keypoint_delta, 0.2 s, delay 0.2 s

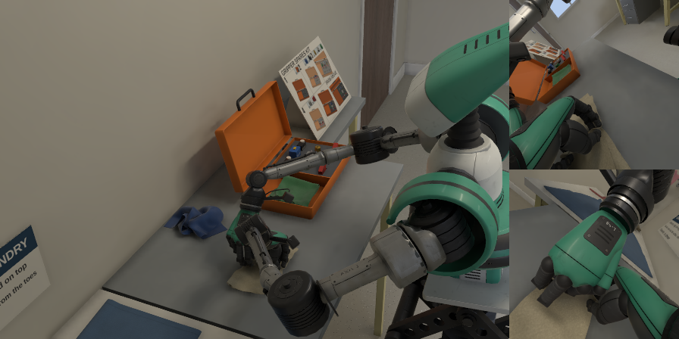R -77 1022 1231, 1 100 0, -42 0 -91, 2, tips 16 40 122, 23 58 124, 6 57 124, -10 43 56, -22 41 51. L 0 1022 1200, 1 100 1, -43 2 -90, 1, tips 15 -42 122, 24 -58 124, 6 -58 124, -10 -43 56, -22 -42 51. Base. Camera 1838, -3 51 86, 100 6 0

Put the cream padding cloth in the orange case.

R498478500499500496503500504t501510496i499495498m500496498r500500500l500500500 L498478500502501502498501494t501490496i499506498m500506498r500500500l501501500 B500500500
